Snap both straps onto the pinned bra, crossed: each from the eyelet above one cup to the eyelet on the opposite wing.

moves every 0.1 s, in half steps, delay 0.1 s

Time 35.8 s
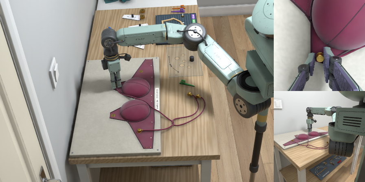C540 R444832655500600500530500404019e534773652

R500500498500500500519e500524510
R504480499e501510504
R511454498500498500500
R530430492502492498500
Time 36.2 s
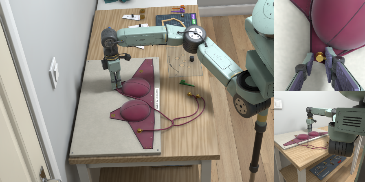C540 R445829655500600500530500405032e535777654

R552416487503484495500
R574434480502480492500
R593456476502476492500e567482531
R603480472502474490500e570510542
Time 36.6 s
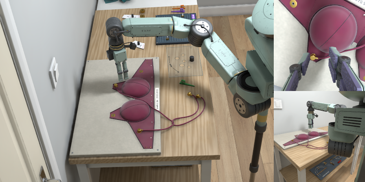C540 R455815652503600502539501408040e542769655

R609494471504470491500e570522544
R609500471505468489500e572516534
R611500471505468489500e574502525
R611502469505468489500e573506522
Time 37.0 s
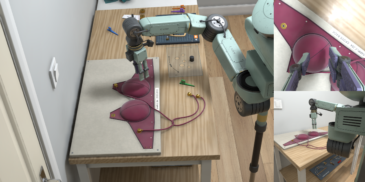C540 R481812645508599507561501420040e563771665

R609502469506468491500e567514521
R609504471506470491500e573502512
R609506471506472491500e579490503
R607518471504474491500
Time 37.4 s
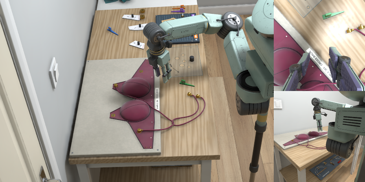C540 R504812639511598515577502436040e580771667

R600536473504476493500e575510504
R579548479503482495500e563508502
R549548484501490496500
R525536491499494496500
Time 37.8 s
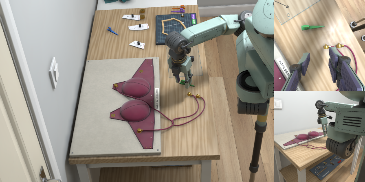C540 R523820634511597521586501449040e593773668

hold
R502502500
R500500500500500500500
R500500500500500500481
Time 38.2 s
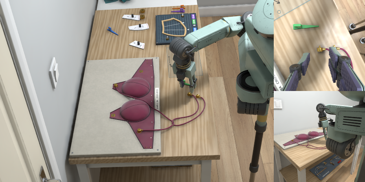C540 R525823633512597521587500451040e593774668

R500506500
R502514500502498498500e507488495
R503524503504494499500e506488493
R505530503507490497500
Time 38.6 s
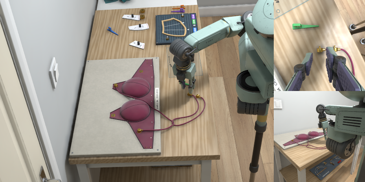C540 R525826633512597523588500453020e594772668

R505534505505490497500
R505532505505492497500
R505528505
R503520505e507494497
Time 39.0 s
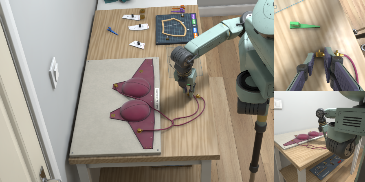C540 R526832634513595527591500458021e593774668

R503514505e510490494
R503508505e509496498
R501504504e508502502
hold
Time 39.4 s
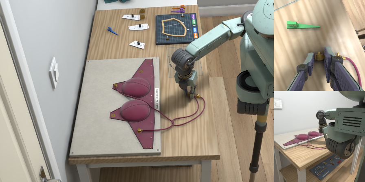C540 R527835635513596527591500458021e595773668

hold
R500502500500500500493
hold
hold
hold
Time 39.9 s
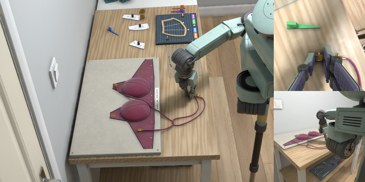C540 R527835635513596526591500458015e595773668

R500500502
R500496502
R500488500
R500480500e500504502
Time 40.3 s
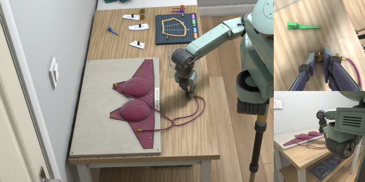C540 R527834635513596527591500458015e595773668

R500480500e497512505
R500488500
hold
hold
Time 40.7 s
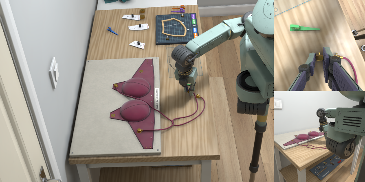C540 R527831635512596527591500458015e595774668

R486476497
R469450491498498502500e467494501
R448436484493496503500e448496503
R426436482489496504500e433488497
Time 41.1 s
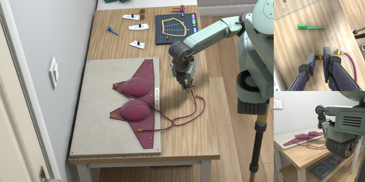C540 R521822634511596525591500459015e589773668

R407450477487494505500e422484493
R399470474484494507500e419496494
R392482472482492508500e417506494
R391490476479492510500e422516493
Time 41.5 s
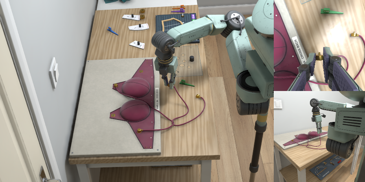C540 R502814629507599515593499462015e576771667

R388494479479492510500e420524492
R389500484479492510500
R386504489477490509500
R388508496479492510500
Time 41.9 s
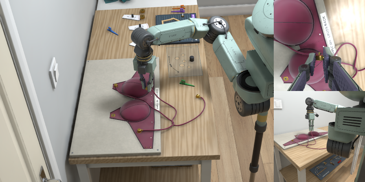C540 R478813625501600499595499468015e558775665

R390514498482492508500
R391524502482492508500
R396542506484494507500
R408556506487496505500
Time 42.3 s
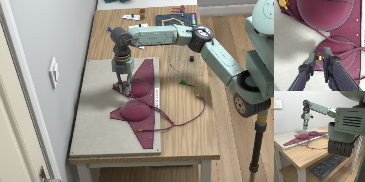C540 R454817625497599484597499474015e541781660

R431556505490496506500
R454550506495498505500
R478540505
R495528503
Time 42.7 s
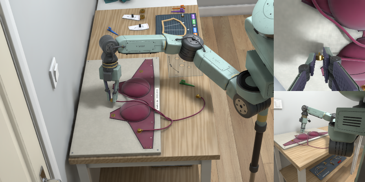C540 R441829626495597478597499477015e530790655

R501518504
R501512506
R503506507508500500500
R502508509517500496500
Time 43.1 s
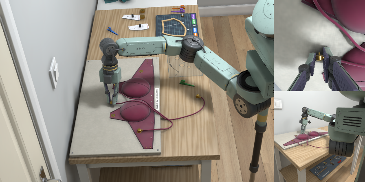C540 R441831627495598480597500477015e531791656

R501506506524500493497
R500506508528500492500
R502506509530500492500
R502506509530502492500
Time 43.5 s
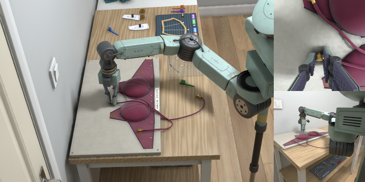C540 R442831627500600498597500477015e528785652

R500508508528502494500
R501508506526500493500
R501508506522500495500
R502506509520500494500e489500487
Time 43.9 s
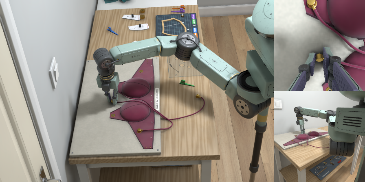C540 R442831628504599516597500477015e524781647

Re492502492
hold
hold
hold
R498486491500490500500
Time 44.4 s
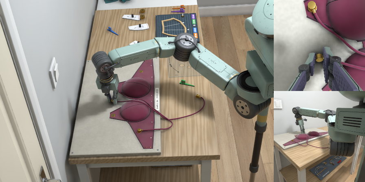C540 R442831628505598521597500477015e523781646

R495468478496476501500
R495464466485448501500
R500474465480424500500
R501486467476414497500
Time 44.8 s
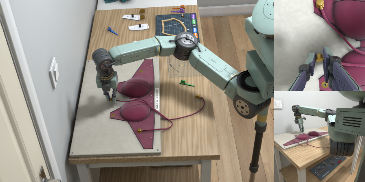C540 R441825623500599515600500505015e525780647

R503494468477412493500
R505498468478410487500
R505500468481410484500e478506481
R505500466484412482500e470496469
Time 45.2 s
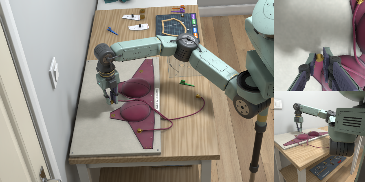C540 R442824617501600499580499559015e524784648

R506500464486416480500e466486458
R506502464489428483500e468488458
R505502470496450489500
R504502482499474494500
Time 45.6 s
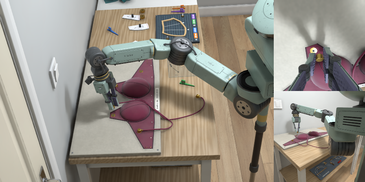C540 R443824609518598495528500596015e516782638

R501500494
R500500500500498500500
hold
R500500500
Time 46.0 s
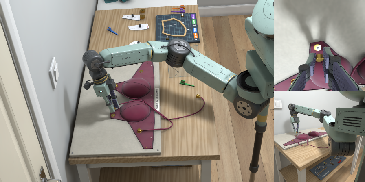C540 R443824607520598496520500598015e515782637

R500504500
R498516498498500498500e498500498
R495528495499500496500e494496490
R495528495e493498492
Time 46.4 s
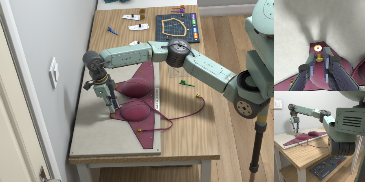C540 R443827607521598496520500598015e515782636

R498518500
R502510502
R500506500
R500504500
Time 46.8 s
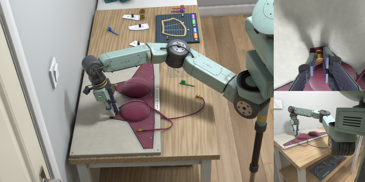C540 R443830607522597496520500598015e515782637

hold
R500502500
R498502498
R498502498500500502500
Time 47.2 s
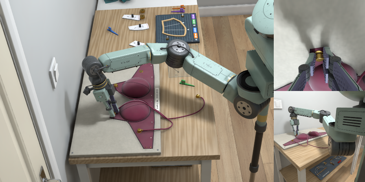C540 R443831607522597496520500598015e514782637

R498502500501500506500
R498502502502500511500
R496504501503500515500
R494504501504502517500
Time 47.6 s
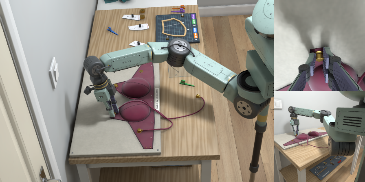C540 R443831606518598496520500598015e516782639

R494504501504502519500
R498504500502500517500
R500504500501500515500
R500504500
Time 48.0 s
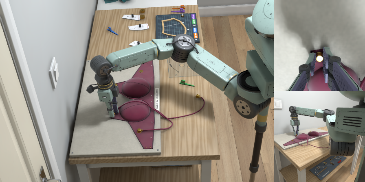C540 R443831606505600499520500598014e522780644

R500504500502500502500
hold
hold
R498504500500500500493
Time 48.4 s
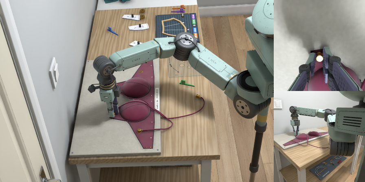C540 R443831606502600500520500598014e523779645

hold
hold
hold
hold
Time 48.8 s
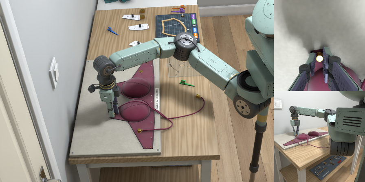C540 R443831606502600500520500598014e522779645

hold
R500508500500500502500
R500514500499500504500
R500520500501500504500
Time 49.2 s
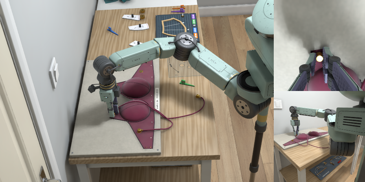C540 R443831606502600500520500598013e523779645

R500526502
R500528502
hold
R500522502
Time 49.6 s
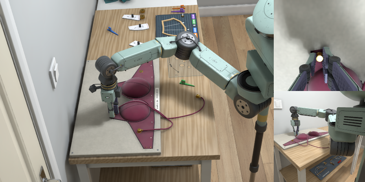C540 R443831606499600500520500598013e524779646

R500512502
R500504502
R500498502
R500496502
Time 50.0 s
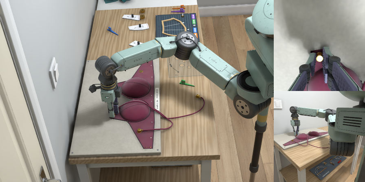C540 R443831606499600500520500598013e524779646

hold
hold
R500498502500500500510
R500496502500500500527
R505472503500504500500
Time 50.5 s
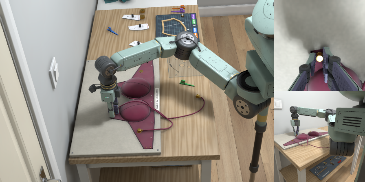C540 R443831606500600500520500598015e524779646

R520442504500510500500
R547422510502524502500
R574420516501540504500
R597444524503552505500e581476549
